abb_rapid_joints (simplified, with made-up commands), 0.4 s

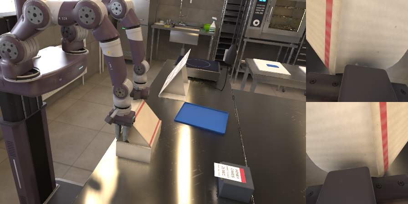R joints -8 40 33 91 7 16 -85, 434 -127 115, 0 3 -100, 100 -5 0, 20. L joints -9 40 34 90 8 17 -85, 432 118 115, 0 -4 -100, -100 -5 0, 20. Torso joints 890. Base. Camera 683 -878 691, -15 88 -46, 97 22 9
T_ROB_R: MoveAbsJ [-8.3,40.2,32.5,90.5,6.5,16.4,-85.1], v10, fine, tool0;
T_ROB_R: g_MoveTo 20.1;
T_ROB_L: MoveAbsJ [-9.5,39.6,33.7,89.7,7.5,16.6,-84.8], v10, fine, tool0;
T_ROB_L: g_MoveTo 19.8;
Set_torso [890.0];
Set_base [0.0,0.0,0.0];

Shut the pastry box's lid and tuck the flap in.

T_ROB_R: MoveAbsJ [-2.5,33.3,39.3,90.1,29.3,17.4,-112.7], v80, fine, tool0;
T_ROB_R: g_MoveTo 20.0;
T_ROB_L: MoveAbsJ [-9.6,40.1,34.5,89.9,8.0,15.6,-84.9], v30, fine, tool0;
